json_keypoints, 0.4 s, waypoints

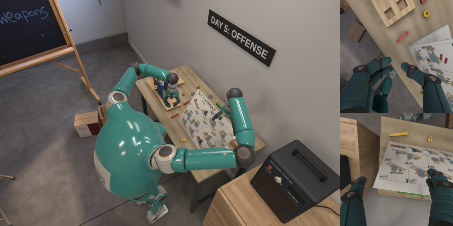R 453 -238 299, 0 0 -100, 0 100 0, 126, tips 0 -75 146, 12 74 147, -12 74 147. L 392 160 185, -2 2 -100, 70 -71 -3, 21, tips 0 19 145, 12 -18 147, -12 -19 147. Base. Camera -229 -595 1204, 41 52 -75, 78 -63 -1
{"right": {"points": [453.3, -238.8, 419.1, 452.9, -311.5, 298.9, 452.8, -165.4, 299.3], "thumb": [0.0, -74.9, 145.6], "index": [11.5, 73.7, 146.7], "middle": [-11.5, 73.7, 146.7]}, "left": {"points": [394.2, 156.7, 305.1, 406.4, 145.2, 184.5, 378.1, 174.1, 185.7], "thumb": [0.0, 19.1, 144.9], "index": [11.5, -18.4, 146.6], "middle": [-11.5, -18.7, 147.0]}, "base": [0.0, 0.0, 0.000]}

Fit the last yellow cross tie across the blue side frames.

{"right": {"points": [453.5, -239.4, 418.6, 453.1, -312.0, 298.3, 453.0, -165.9, 298.9], "index": [11.5, 73.6, 146.8], "middle": [-11.5, 73.6, 146.8]}, "left": {"points": [365.0, 16.7, 265.9, 380.2, 8.7, 145.4, 344.3, 27.6, 146.4], "thumb": [0.0, 19.0, 144.7], "index": [11.5, -18.5, 146.5], "middle": [-11.5, -18.5, 147.0]}}
